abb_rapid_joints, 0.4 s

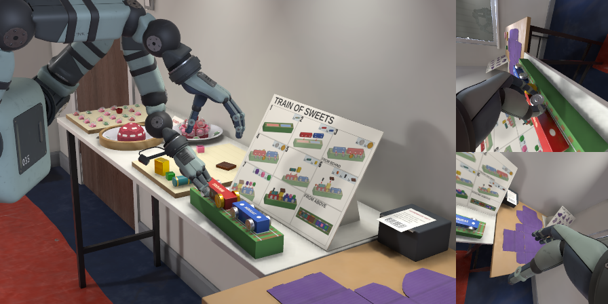R joints 152 11 49 88 55 -26 -14, 550 -89 328, 0 0 -100, 100 0 0, 81, tips 13 -10 103, 18 89 104, 3 90 105, -11 90 102. L joints 141 1 -14 132 -35 28 -82, 476 205 75, 42 28 -86, -56 83 0, 14, tips 13 -21 105, 13 -57 106, 5 -37 56, -8 -35 51. Torso joints 624. Base. Camera 729 -1238 685, -12 94 -33, 99 13 1
T_ROB_R: MoveAbsJ [151.9,11.1,48.6,87.6,54.6,-25.8,-14.5], vmax, fine, tool0;
T_ROB_R: g_MoveTo 80.6;
T_ROB_R: Set_thumb [12.5,-10.3,103.3];
T_ROB_R: Set_index [17.8,89.0,104.3];
T_ROB_R: Set_middle [3.3,89.6,105.3];
T_ROB_R: Set_ring [-10.6,89.9,102.2];
T_ROB_L: MoveAbsJ [141.2,1.5,-14.4,131.5,-34.5,28.5,-81.7], vmax, fine, tool0;
T_ROB_L: g_MoveTo 13.5;
T_ROB_L: Set_thumb [12.7,-20.8,104.5];
T_ROB_L: Set_index [12.8,-57.1,105.6];
T_ROB_L: Set_middle [4.9,-36.8,56.2];
T_ROB_L: Set_ring [-8.0,-34.6,50.6];
Set_torso [624.5];
Set_base [0.0,0.0,0.0];

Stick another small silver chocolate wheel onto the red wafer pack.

T_ROB_R: MoveAbsJ [151.9,11.1,48.6,87.5,54.6,-25.8,-14.5], vmax, fine, tool0;
T_ROB_L: MoveAbsJ [140.1,2.3,-14.8,130.0,-34.8,27.9,-82.2], vmax, fine, tool0;
T_ROB_L: g_MoveTo 0.0;
T_ROB_L: Set_thumb [12.8,-26.1,103.4];
T_ROB_L: Set_index [13.4,-51.8,104.5];
T_ROB_L: Set_middle [4.9,-36.9,56.5];
T_ROB_L: Set_ring [-8.0,-34.6,50.7];
Set_base [-0.1,0.0,0.0];
